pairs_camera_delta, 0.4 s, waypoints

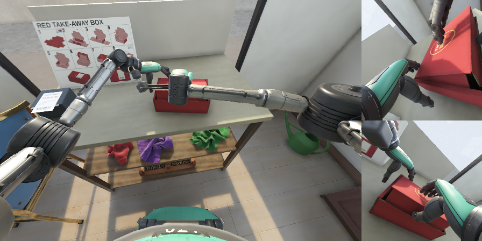R -12 -127 553, 2 26 96, 4 -96 26, 61, tips 17 9 125, 21 85 126, 4 85 126, -12 86 121, -27 87 110. L -99 -180 657, 21 48 85, -78 61 -15, 96, tips 15 11 123, 22 -104 125, 4 -106 125, -13 -106 122, -28 -104 103. Base. Head 0 45. Camera 1286, 0 -61 -79

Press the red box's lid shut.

R: position x=+0 y=+17 z=+7 rotation rx=-8.0 ry=-0.3 rz=+0.4 grip=+2 thumb thumb_x=-2 thumb_y=-1 thumb_z=+0 index index_x=+0 index_y=+0 index_z=+0 middle middle_x=+0 middle_y=+0 middle_z=+0 ring ring_x=+0 ring_y=+0 ring_z=+0 little little_x=+0 little_y=+2 little_z=+0 | L: position x=-48 y=-25 z=-73 rotation rx=+0.2 ry=+0.1 rz=+0.2 grip=-26 thumb thumb_x=+0 thumb_y=-21 thumb_z=+2 index index_x=+0 index_y=+0 index_z=+0 middle middle_x=+0 middle_y=+19 middle_z=+0 ring ring_x=+0 ring_y=+20 ring_z=+0 little little_x=+0 little_y=+10 little_z=+5
